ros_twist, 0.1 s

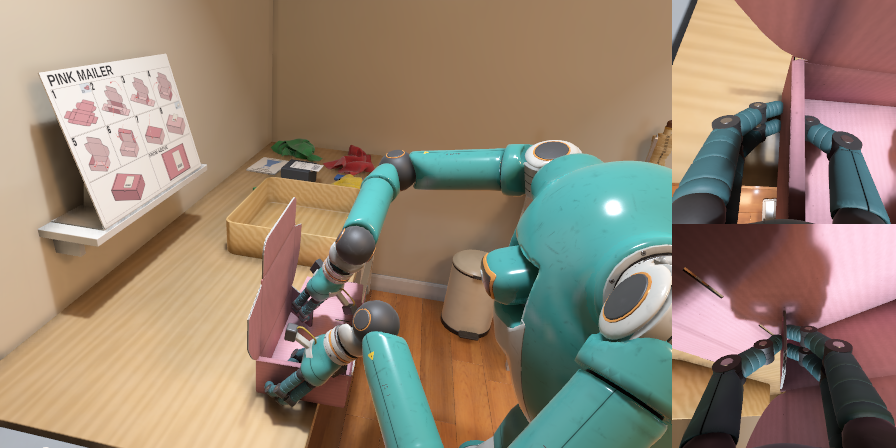R 513 -91 38, 41 -23 -88, 50 87 1, 0, tips 0 -8 144, 12 7 146, -12 5 145. L 513 118 30, 67 -4 -74, 3 -100 8, 5, tips 0 14 145, 12 -8 145, -12 -9 145. Base. Camera 347 684 635, 13 -89 -44, -98 -18 7

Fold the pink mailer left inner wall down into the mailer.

right_twist: {linear: {x: -0.006, y: 0.005, z: -0.001}, angular: {x: 0.00, y: 0.00, z: 0.00}}
right_gripper: {position: 0.000}
right_thumb: {thumb_x: 0.000, thumb_y: 0.000, thumb_z: 0.000}
right_index: {index_x: 0.000, index_y: 0.031, index_z: 0.020}
right_middle: {middle_x: 0.000, middle_y: -0.034, middle_z: -0.021}
left_twist: {linear: {x: -0.008, y: 0.008, z: 0.017}, angular: {x: 0.28, y: -0.63, z: 0.16}}
left_gripper: {position: 0.000}
left_thumb: {thumb_x: 0.000, thumb_y: 0.013, thumb_z: 0.002}
left_index: {index_x: 0.000, index_y: -0.018, index_z: 0.008}
left_middle: {middle_x: 0.000, middle_y: -0.013, middle_z: 0.004}
cmd_vel: {linear: {x: 0.000, y: 0.000}, angular: {z: 0.00}}
